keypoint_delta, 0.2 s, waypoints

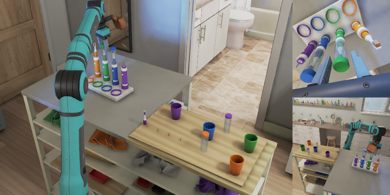R -239 745 1651, 10 99 8, -64 0 77, 43. Base. Camera 1856, -1 55 84, 100 1 0

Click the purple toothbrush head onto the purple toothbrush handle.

R509449483501501500501501500 B500501500
